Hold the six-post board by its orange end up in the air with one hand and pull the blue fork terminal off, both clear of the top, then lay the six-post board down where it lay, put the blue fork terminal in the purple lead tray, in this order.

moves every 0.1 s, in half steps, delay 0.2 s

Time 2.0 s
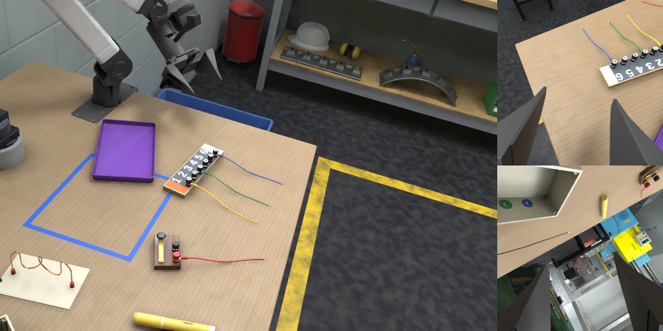C537 R446633337583555510510467594075 L500636497565555448427527438075

hold
R508496513500494502500
R522490535499484506500
R536488567498466514500
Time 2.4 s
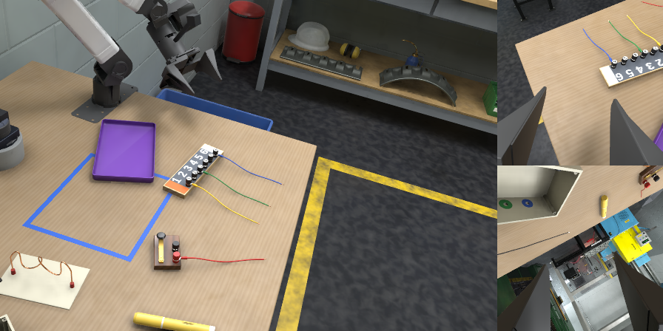C537 R446633338582555512509467594075 L500636497565555448427527438075

R547492600499452520500
R551502623498442525500
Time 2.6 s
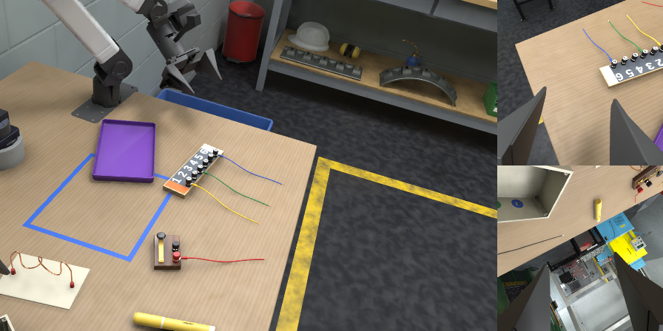C537 R449631343579558519501468595075 L500636497565555448427527438075

R553510635494438523500
R551512633491438518500
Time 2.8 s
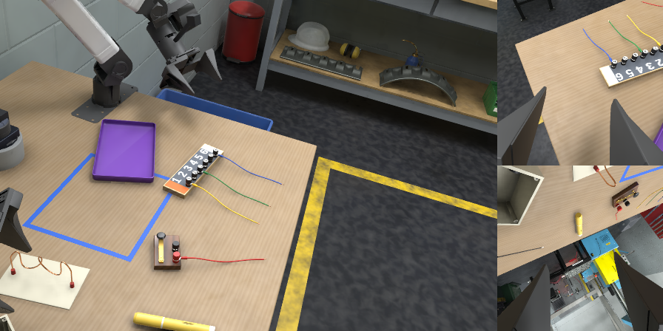C537 R454631354569564533485468593075 L500636497565555448427527438075

R550508631488440512500
R554506629487444506500
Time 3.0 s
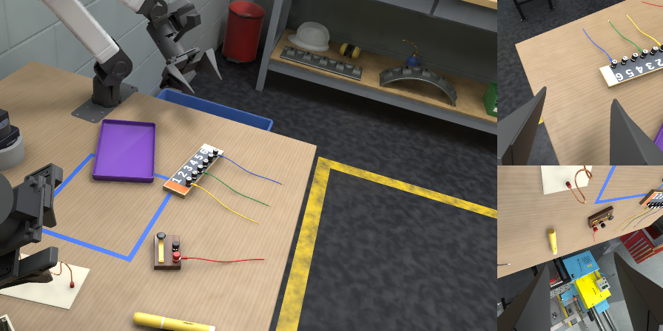C537 R459632367557569544468469590075 L500636497565555448427527438075

R560504628486448502500
R562506627486450498500
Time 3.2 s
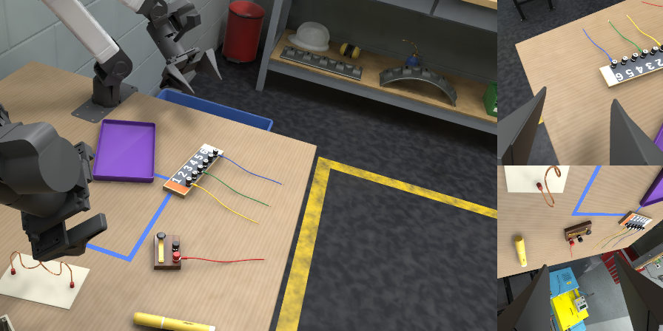C537 R464633379546573551452472583075 L500636497565555448427527438075

R564508627485454494500
R562516626485458492500
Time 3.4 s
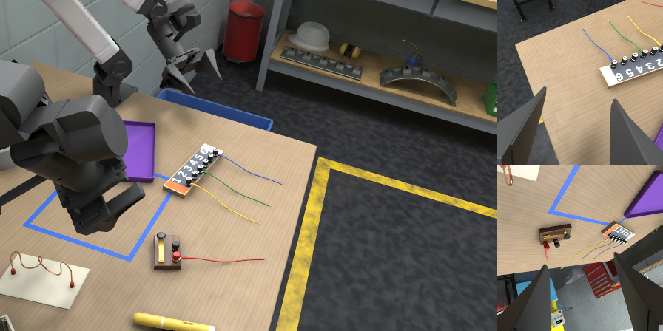C537 R470633391537575555439475575075 L500636497565555448427527438075

R559526622482460491500
R556538618482462491500
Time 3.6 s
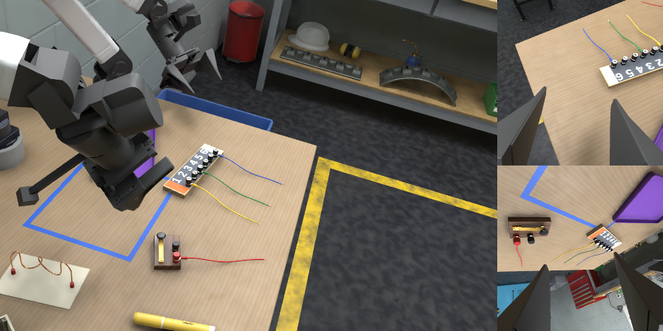C537 R476634403531577556428481567075 L500636497565555448427527438075

R554548617482466491500
R550550605482470489500
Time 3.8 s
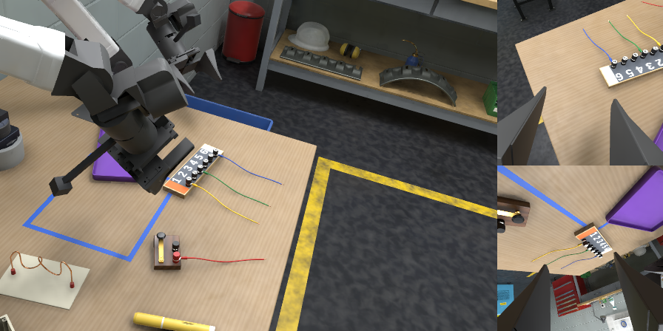C537 R481637414526579555420487558075 L500636497565555448427527438075

R543550588484474489500
R536544567488480492500
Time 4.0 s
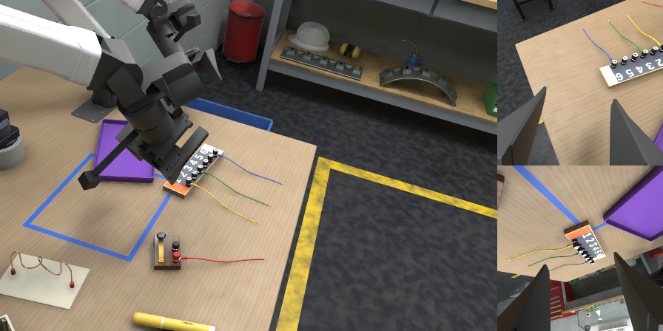C537 R486642425524581553414493550075 L500636497565555448427527438075

R524536549491486493500
R515522530
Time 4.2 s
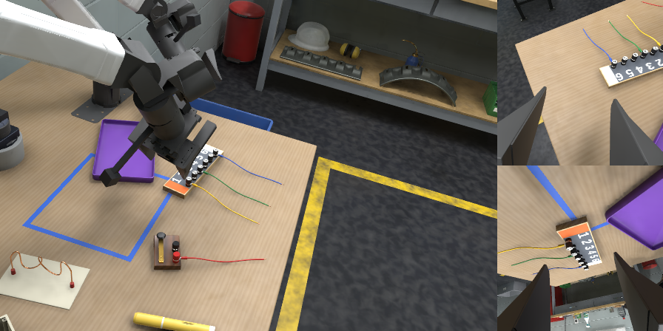C537 R490646431522583551410497544075 L500636497565555448427527438075

R509510515498496498500
hold
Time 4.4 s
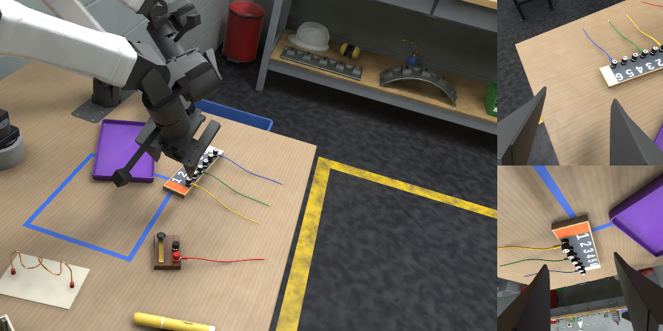C537 R491649435522584550409499542075 L500636497565555448427527438075

hold
R500504500 L500500500502502500460
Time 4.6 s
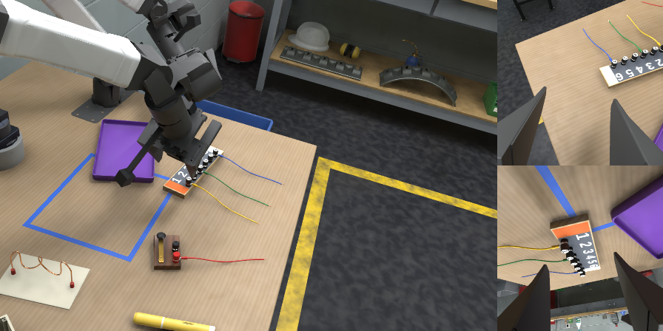C537 R492649435522584550409500541075 L500636497565555448427527438075

R502518502500496500500 L501496494510508496460
R503536504500494498500 L500492488519514495460
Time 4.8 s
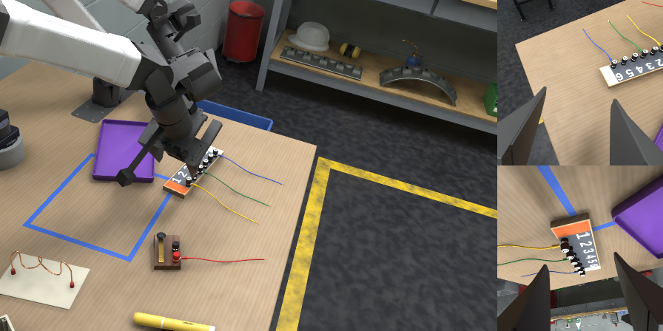C537 R492649435522584550409500541075 L500636497565555448427528438062

R505548505500492498500 L501488482533526490500
R507552503502492500500 L500484476543534489500
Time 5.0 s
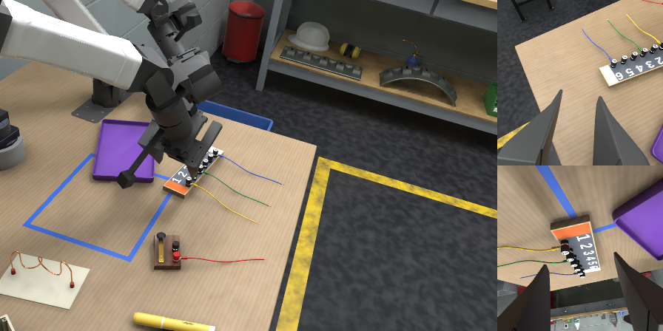C537 R492652436521584550408500539075 L500635496564557448425532443024

R505548505 L498482474548540486500
R503538504 L495484472548542486500
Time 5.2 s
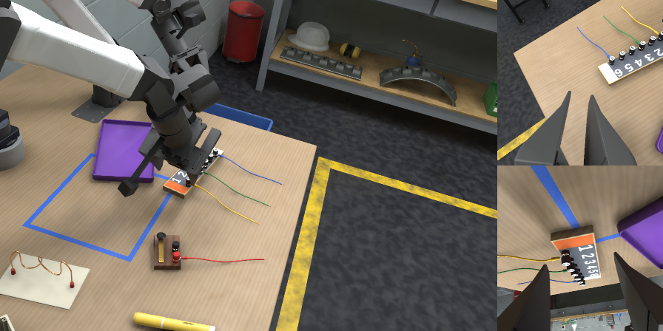C537 R493657436520584551407500537075 L500633494561561450421542456022

R502526502 L495486472548544486500
R500518500 L495488472548546486500
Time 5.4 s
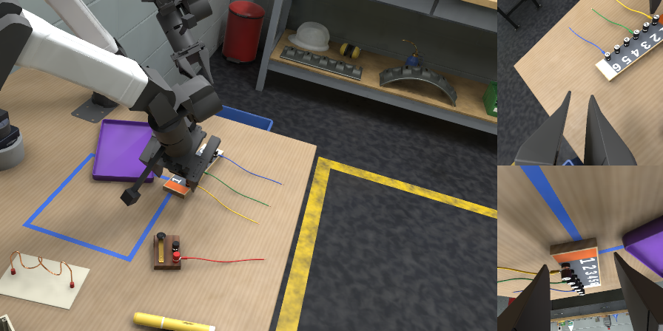C537 R493661436520583551407500536075 L500631491557566452418552474022

R500510502 L496486474546546484500
R500506500500500500460 L496484474546546484500
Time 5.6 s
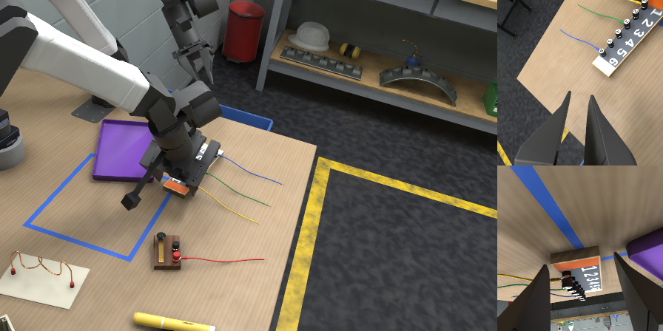C537 R493662436520583552407500536075 L500630489554571455419558494022

R500506498500500500460 L496484474544546484500
R498506498500500500460 L496484474544548484500
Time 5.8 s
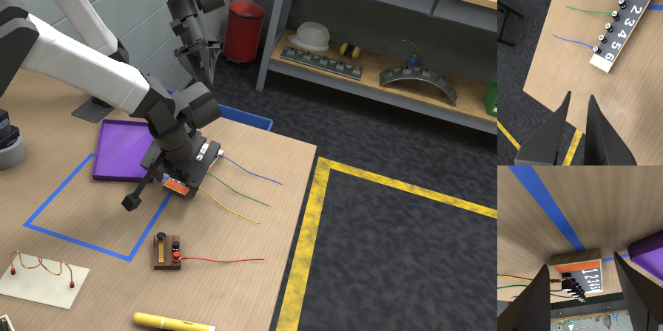C537 R493662436520583552407500536075 L500629486551575458423562515022

R502506498498500500460 L498484474544548483500
R501504496498500500490 L498484474544548483500
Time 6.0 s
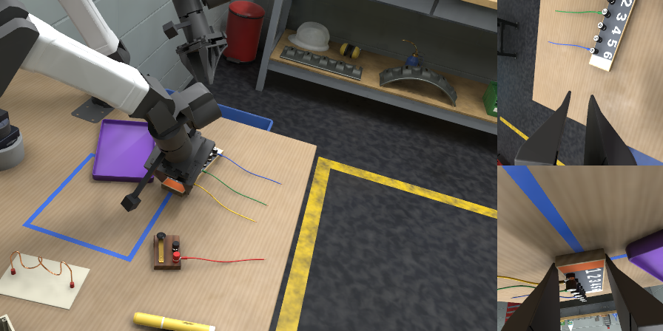C537 R493662437520583552407500536050 L500627484549578461430562536022

R500492498498500500490 L500484474544548483500
R502478498498498498490 L500484474542548483500
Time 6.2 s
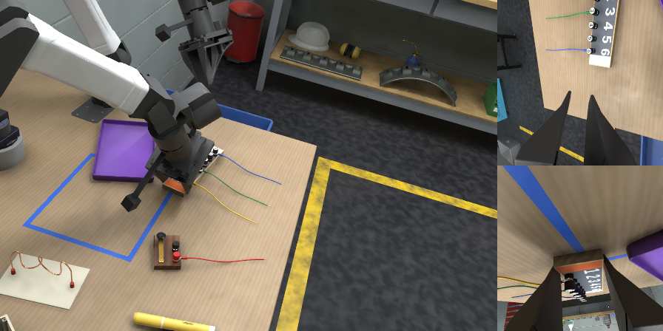C537 R493662437520583552407500536049 L500625481548580464441560554022

R503456495494494487500 L500486474542548483500
R508438499492490475500 L499488472542548483500
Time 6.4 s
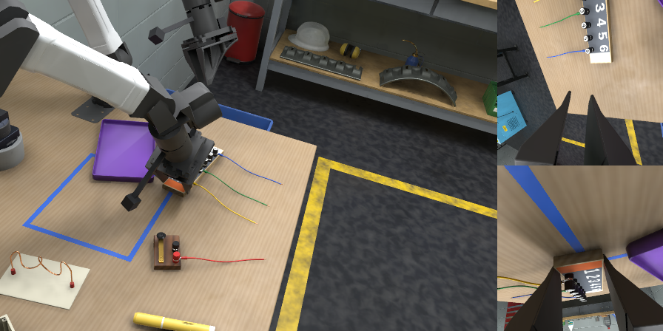C537 R493661436519583552407499536049 L500624479547582468454554570022

R512428500492486465500 L504488473544548483500
R510428500492484463500 L506488475544548483500
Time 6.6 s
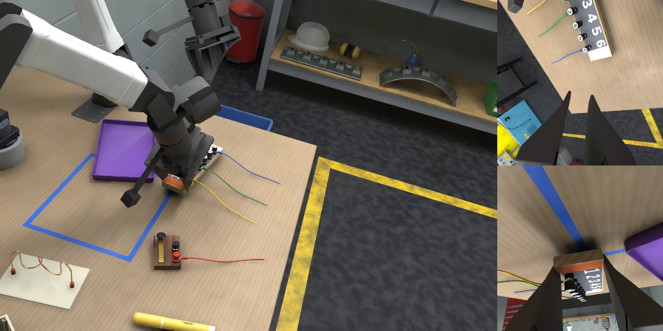C537 R493656436523584549406507533049 L500623476547584472469546583022

R512426500489482461500 L508490476544548483500
R514428500489484461500 L508494476544546484500
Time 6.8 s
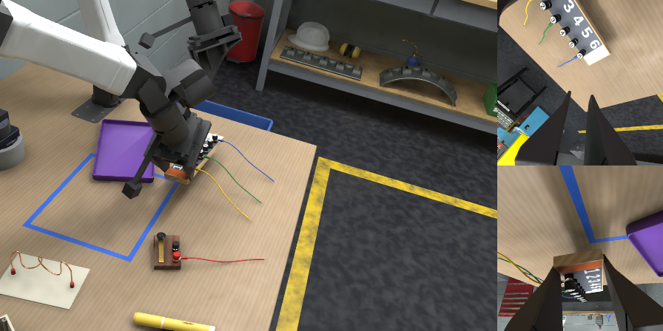C537 R493650435530582548406518528049 L501621473548584477485534593022

R514434502492486465500 L509496478540540487500
R512446502493488471500 L507500483535532490500
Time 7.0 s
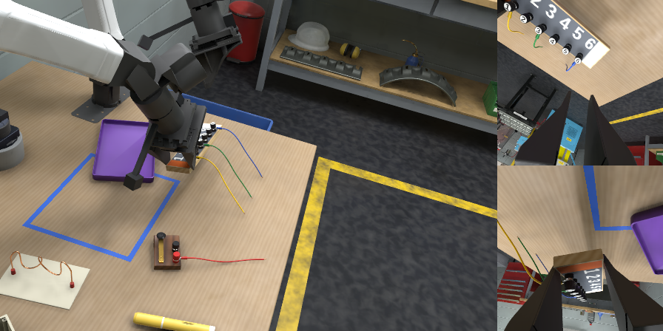C537 R494644435537580546407531521049 L501621471549585481501521598022

R511456504496490476500 L506502487527524491500
R511466504497492482500 L505502491519516495500
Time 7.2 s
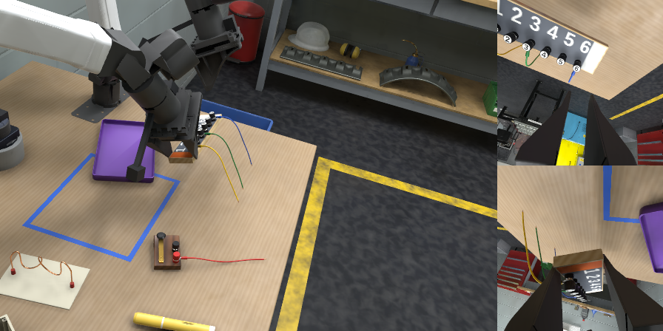C537 R495639435543578546410539517049 L502621469551585486513509599022

R509478505500496488500 L503500495512510498500
L502500500
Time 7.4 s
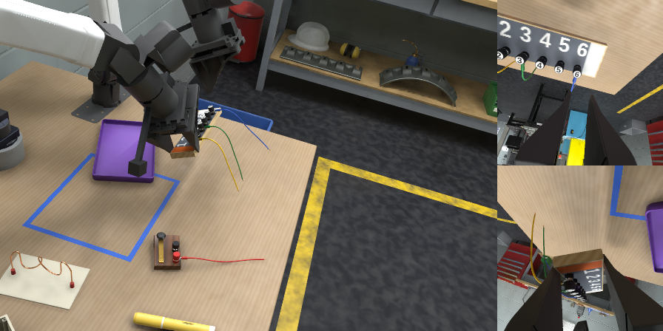C537 R495636434545577545411544514049 L503621468552585488519502598022

R507490505
hold
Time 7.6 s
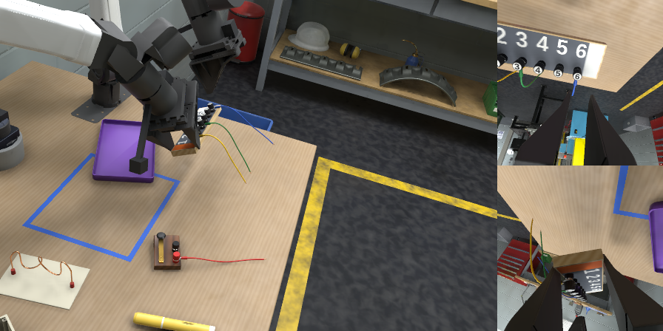C537 R495636434546576545412545513049 L503621468552585489521500598022

hold
hold
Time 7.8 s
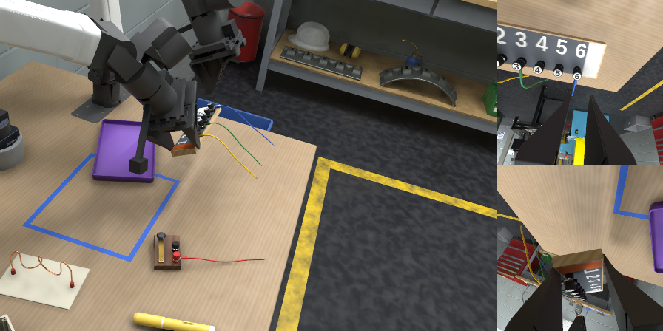C537 R495636434546576545412545513049 L503621468552585489521500598022

hold
hold
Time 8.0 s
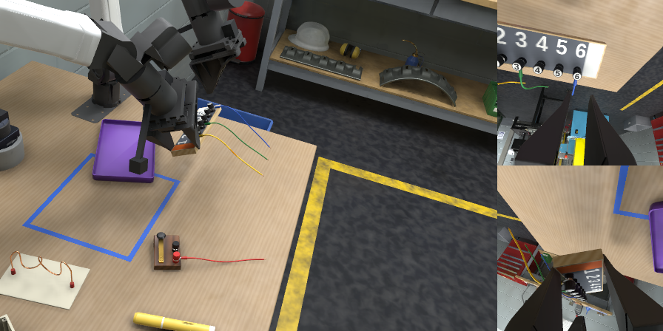C537 R495636434546576545412545513049 L503621468552585489521500598022

hold
hold
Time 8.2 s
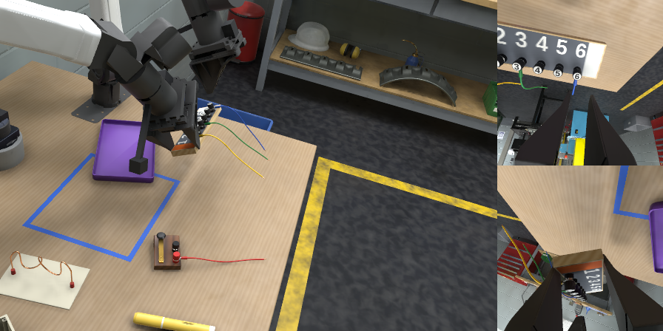C537 R495636434546576545412545513049 L503621468552585489521500598022

hold
hold
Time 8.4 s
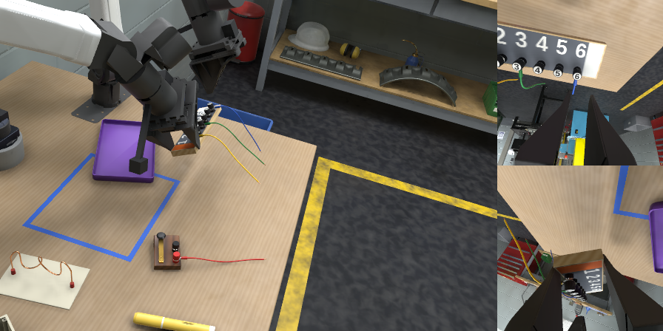C537 R495636434546576545412545513049 L503621468552585489521500598022

hold
hold
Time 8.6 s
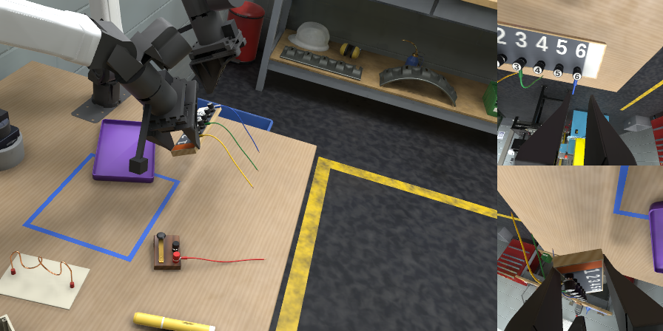C537 R495636434546576545412545513049 L503621468552585489521500598022

hold
hold
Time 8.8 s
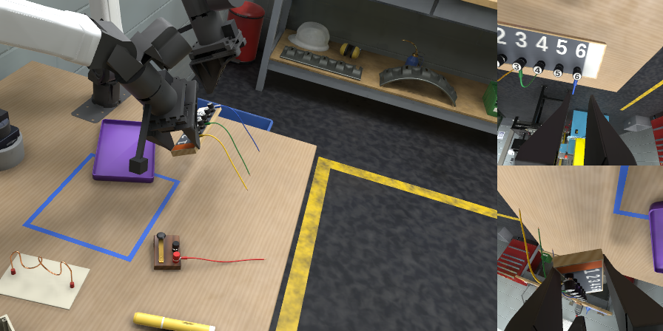C537 R495636434546576545412545513049 L503621468552585489521500598022

hold
hold
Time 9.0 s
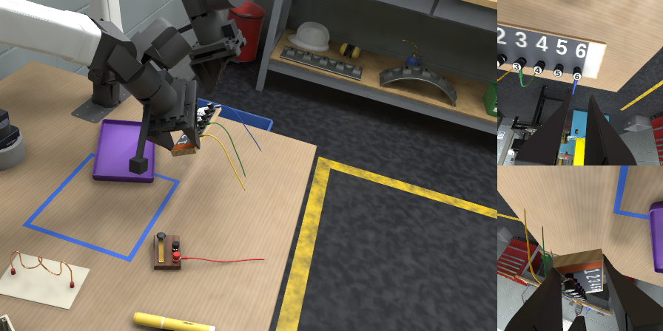C537 R495636434546576545412545513049 L503621468552585489521500598022

hold
hold
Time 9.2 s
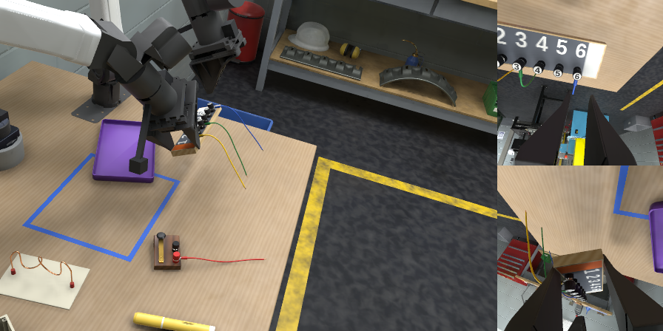C537 R495636434546576545412545513049 L503621468552585489521500598022

hold
hold
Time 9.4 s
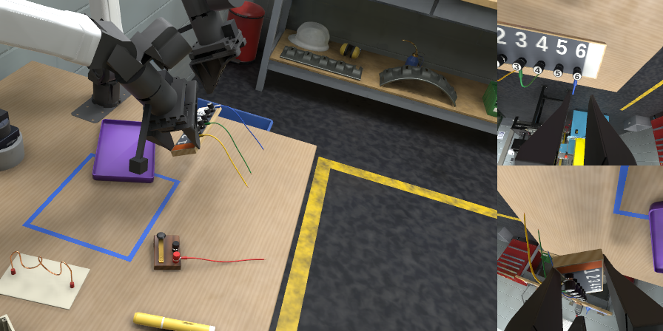C537 R495636434546576545412545513049 L503621468552585489521500598022

hold
hold
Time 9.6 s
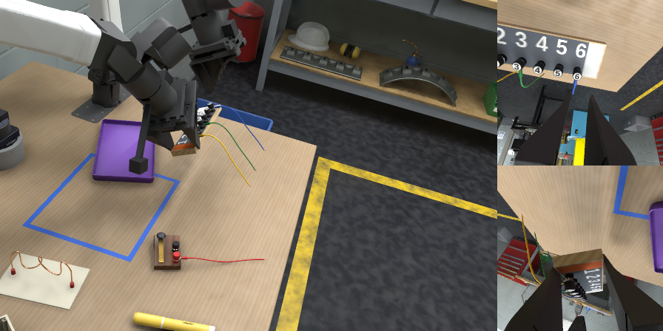C537 R495636434546576545412545513049 L503621468552585489521500598022

hold
hold
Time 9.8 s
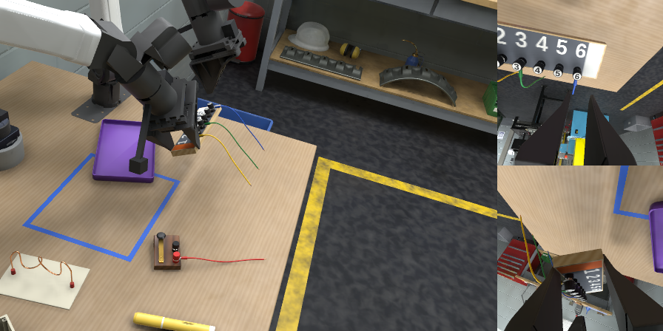C537 R495636434546576545412545513049 L503621468552585489521500598022

hold
hold
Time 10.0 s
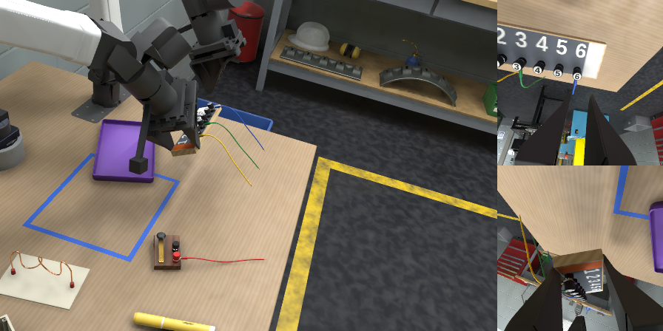C537 R495636434546576545412545513049 L503621468552585489521500598022

hold
hold
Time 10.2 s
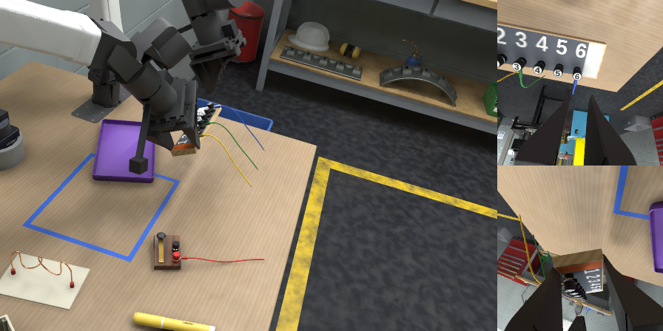C537 R495636434546576545412545513049 L503621468552585489521500598022

hold
hold
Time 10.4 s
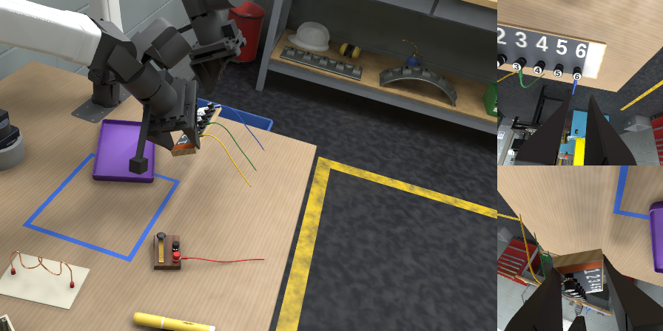C537 R495636434546576545412545513049 L503621468552585489521500598022

hold
hold
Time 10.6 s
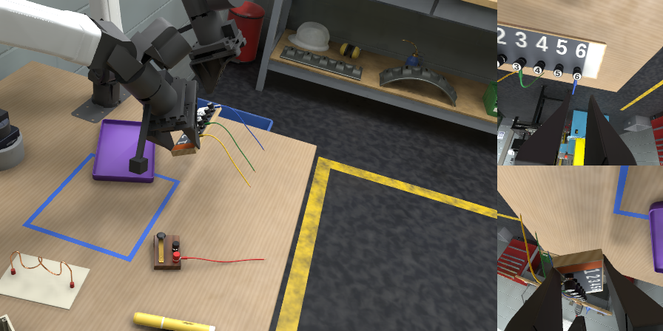C537 R495636434546576545412545513049 L503621468552585489521500598022

L508512497498500498500
L513524492496502499500
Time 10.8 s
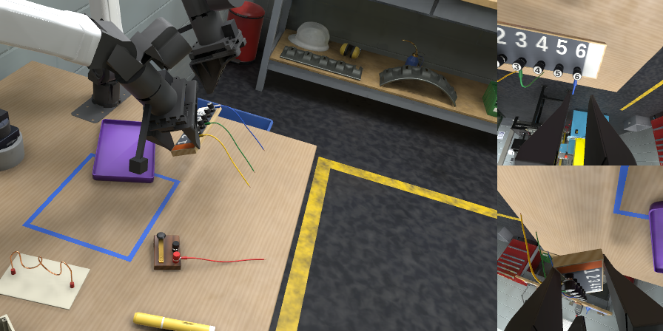C537 R495636434546576545412545513049 L503621468552585489521500598022

L520536486494504499500
L524540486494504499500
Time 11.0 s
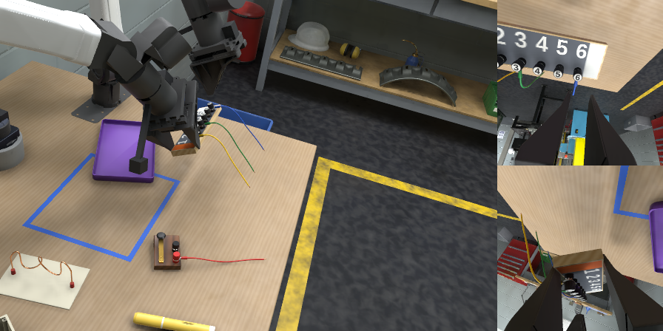C537 R495636434546576545412545513049 L504623467552585488521501598022

L521534490
L515524493
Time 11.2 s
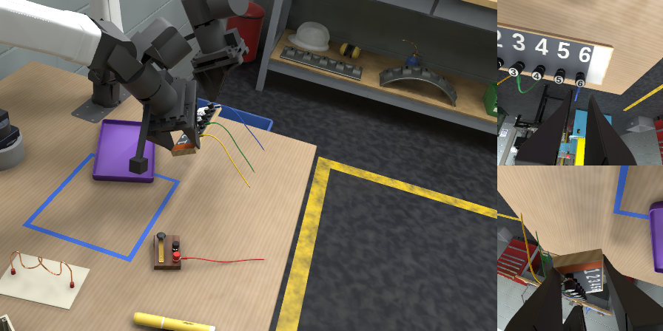C537 R495636434546576545412545513049 L506627466552584485522503597022

L510514496
L506510497
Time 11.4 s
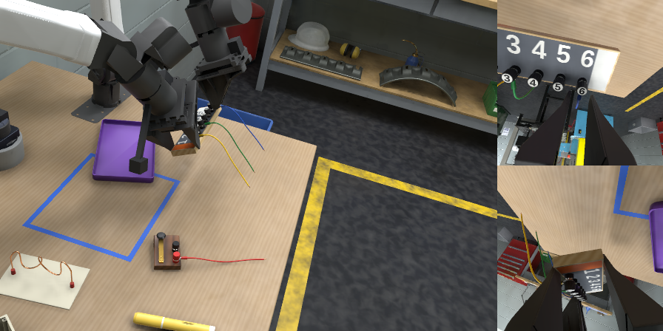C537 R495636434546576545412545513049 L508629465552584485523504597022

hold
hold
